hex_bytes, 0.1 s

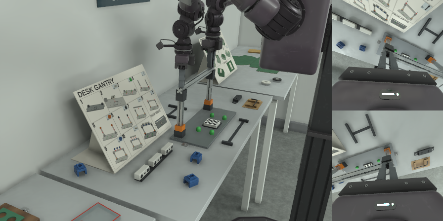R 216 384 1481, 0 100 0, 65 0 76, 9. L 67 384 1183, 0 100 0, 14 0 99, 8. Base. Camera 1399, 1 39 92, 100 -2 0

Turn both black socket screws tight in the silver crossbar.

800800800800800800C868008048017F57FC7FF8F7800800800
